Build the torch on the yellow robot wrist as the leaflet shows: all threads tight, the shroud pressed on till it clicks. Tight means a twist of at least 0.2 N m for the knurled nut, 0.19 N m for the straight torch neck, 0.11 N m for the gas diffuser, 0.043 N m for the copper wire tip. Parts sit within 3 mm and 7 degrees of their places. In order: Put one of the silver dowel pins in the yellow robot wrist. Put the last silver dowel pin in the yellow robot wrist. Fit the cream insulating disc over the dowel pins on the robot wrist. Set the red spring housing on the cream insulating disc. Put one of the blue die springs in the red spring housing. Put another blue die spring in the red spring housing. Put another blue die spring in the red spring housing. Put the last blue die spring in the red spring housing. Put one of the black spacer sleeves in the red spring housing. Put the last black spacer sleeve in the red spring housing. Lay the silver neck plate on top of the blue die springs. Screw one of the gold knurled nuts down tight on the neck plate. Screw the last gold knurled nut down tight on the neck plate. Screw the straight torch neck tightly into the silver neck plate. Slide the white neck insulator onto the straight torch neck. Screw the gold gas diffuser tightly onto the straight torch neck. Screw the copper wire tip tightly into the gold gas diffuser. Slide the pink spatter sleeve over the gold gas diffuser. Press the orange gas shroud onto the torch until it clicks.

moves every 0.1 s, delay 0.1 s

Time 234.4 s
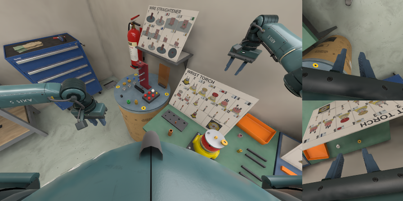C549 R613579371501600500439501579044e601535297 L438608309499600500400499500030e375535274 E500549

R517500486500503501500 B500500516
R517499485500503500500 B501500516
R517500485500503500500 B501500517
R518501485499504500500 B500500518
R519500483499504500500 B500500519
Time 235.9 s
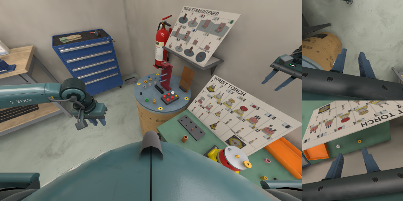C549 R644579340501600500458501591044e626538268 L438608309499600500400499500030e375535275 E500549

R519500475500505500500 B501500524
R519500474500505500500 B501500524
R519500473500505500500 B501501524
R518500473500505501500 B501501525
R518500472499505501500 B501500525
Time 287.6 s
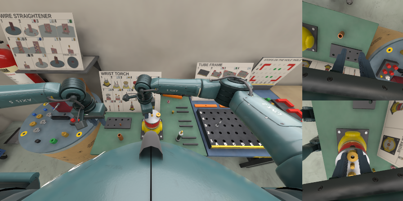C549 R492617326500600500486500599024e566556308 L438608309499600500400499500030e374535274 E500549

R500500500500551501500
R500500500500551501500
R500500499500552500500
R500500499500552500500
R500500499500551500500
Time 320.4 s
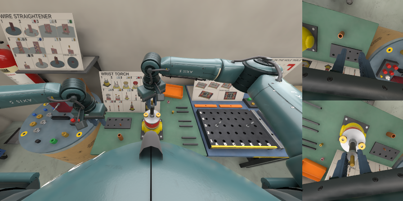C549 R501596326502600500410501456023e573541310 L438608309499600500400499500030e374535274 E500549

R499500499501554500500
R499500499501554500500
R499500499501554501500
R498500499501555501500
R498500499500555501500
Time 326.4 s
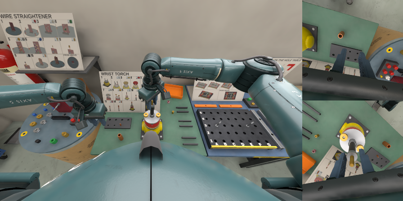C549 R501596326501600500441501419031e574541310 L438608309499600500400499500030e374535274 E500549

R500500500500489500500
hold
R500500500500500500469
hold
hold
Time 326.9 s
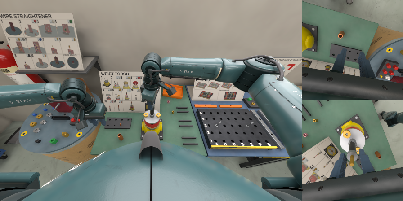C549 R500596326501600500466501406027e574540310 L438608309499600500400499500030e374535274 E500549

hold
R500500500500504500500
R500500500500524500500
R500500500500544500500
R500500499500553500500
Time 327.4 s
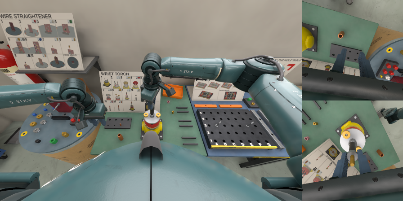C549 R501596326501600500452501412023e574540310 L438608309499600500400499500030e374535274 E500549

R500500499500554500500
R500500499500554500500
R499500499501555500500
R499500499501555500500
R499500499500554500500
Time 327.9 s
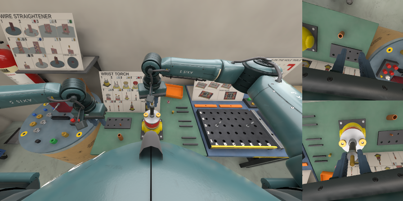C549 R501596326501600500400501496023e574542310 L438608309499600500400499500030e374535274 E500549

R498500499500554500500
R498500499500555500500
R498500499501555500500
R498500499501554500500
R498500499501554501500
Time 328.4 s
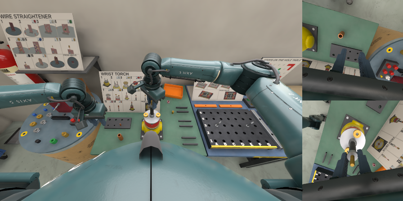C549 R501597326502600500447501585023e573543310 L438608309499600500400499500030e374535274 E500549

R497500500501554501500
R497500500501554501500
R497500500501555501500
R497500501501555501500
R497500501502555500500
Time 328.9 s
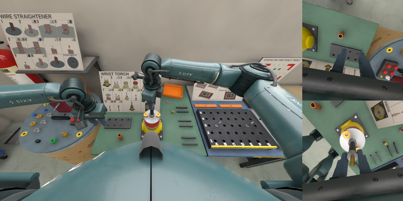C549 R501597326502600499546500589023e573546309 L438608309499600500400499500030e374535274 E500549

R498500501502555500500
R498500501502554500500
R498500501501554500500
R498500502501555500500
R499500502501555500500
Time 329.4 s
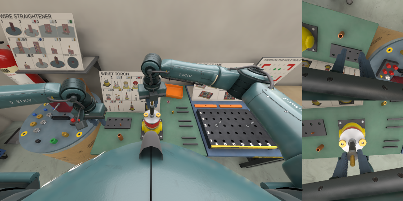C549 R501597326502600499600498504023e573548309 L438608309499600500400499500030e374535274 E500549

R499500502502555500500
R499500501502554500500
R499500501501554500500
R500500501501555500500
R500500501501551500500
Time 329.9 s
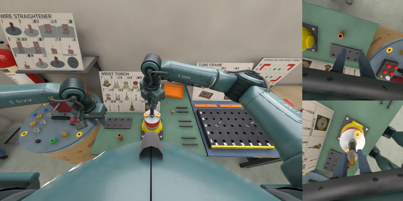C549 R500597326502600500554499416023e572551309 L438608309499600500400499500030e374535274 E500549

R500500501501531500500
R500500501501511500500
hold
hold
R500500500501500500510
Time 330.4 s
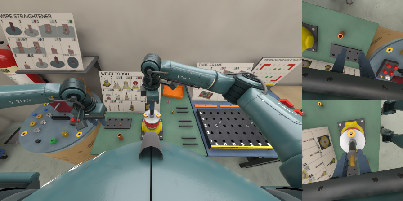C549 R500597326502600500507500400023e572553308 L438608309499600500400499500030e374535274 E500549

R500500500501500500508
hold
hold
R500500500500496500500
R500500500499477500500
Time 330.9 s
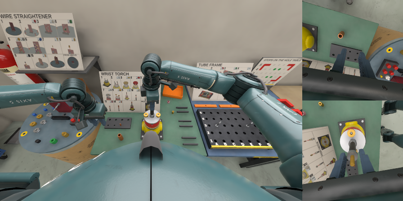C549 R500597326502600501507500400031e572553308 L438608309499600500400499500030e374535274 E500549

R500500500499456500500
R500500500500447500500
R500499500500446500500
R500500500499445500500
R500500500499445500500
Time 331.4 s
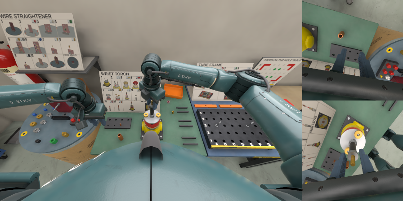C549 R500597326502600501574499433031e573550309 L438608309499600500400499500030e374535274 E500549

R500500501500446500500
R500500500500446500500
R500500500499445500500
R500500500499445500500
R500500500500446500500
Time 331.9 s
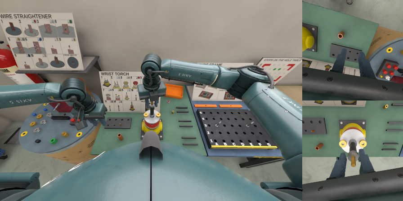C549 R501597326501600500595499531031e573547309 L438608309499600500400499500030e374535274 E500549

R500500500500446500500
R500500500499445500500
R500500500499445500500
R500499500500446500500
R500499500500446500500
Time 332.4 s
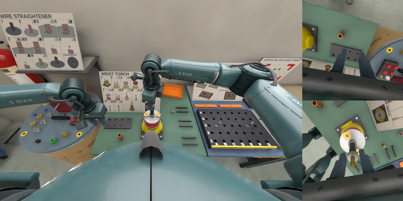C549 R501597326501600500520500598031e573545310 L438608309499600500400499500030e374535274 E500549

R500500500499445500500
R500501500499445500500
R500500500500445500500
R500500500500446500500
R500500500499446500500
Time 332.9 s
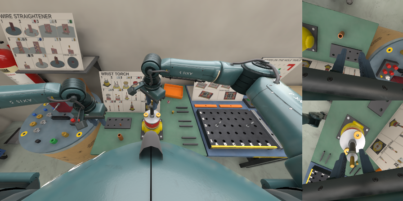C549 R501597326501600501425501567031e574543310 L438608309499600500400499500030e374535274 E500549

R500500500499445500500
R500500500500445500500
R500500500500446500500
R500500500500446499500
R500500500500445499500
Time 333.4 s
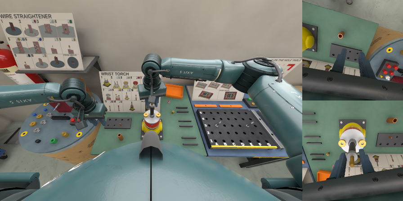C549 R501597326501600500405501469031e574541310 L438608309499600500400499500030e374535274 E500549

R499500500499445500500
R500500500499449500500
R500500500500469500500
R500500500500490500500
hold
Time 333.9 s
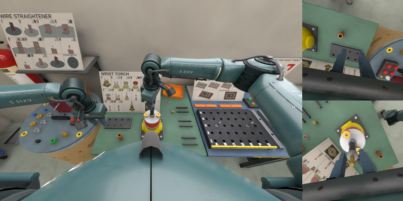C549 R500597326501600500465501406031e573540310 L438608309499600500400499500030e374535274 E500549

R500500500500500500469
hold
hold
hold
R500500500500504500500
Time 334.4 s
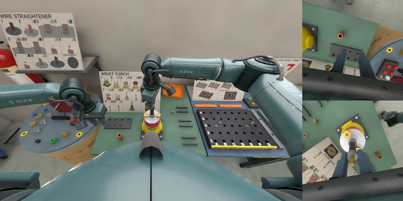C549 R500597326501600500466501406023e573540310 L438608309499600500400499500030e374535274 E500549

R500500500500523500500
R500500500500544500500
R500500499500553500500
R500500499501554500500
R500500499501554500500
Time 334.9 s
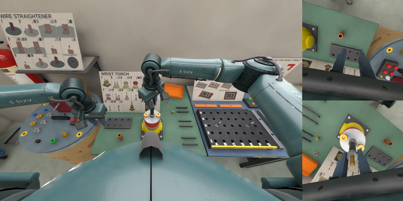C549 R501597326501600500421501438023e573541310 L438608309499600500400499500030e374535274 E500549

R499500499500555500500
R499500499500555500500
R499500499500554500500
R498500499501554500500
R498500499501555500500
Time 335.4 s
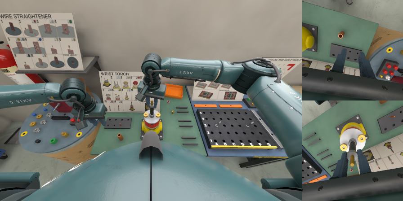C549 R501597326501600500407501537023e573542310 L438608309499600500400499500030e374535274 E500549

R498500499501555501500
R498500499501554501500
R497500499501554501500
R497500500501555501500
R497500500501554501500
